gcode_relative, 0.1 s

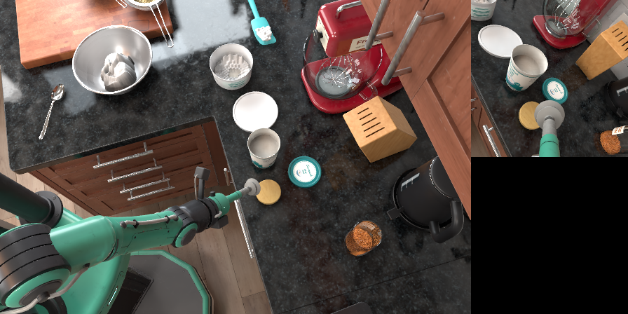R 268 483 163, 25 71 -66, 84 18 51, 40. Camera 430 207 1184, -22 30 -93, 87 49 -5

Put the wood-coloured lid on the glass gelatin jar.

G91 G1 X1.3 Y2.2 Z-5.9 A-1.5 B0.1 C2.5 S40.0
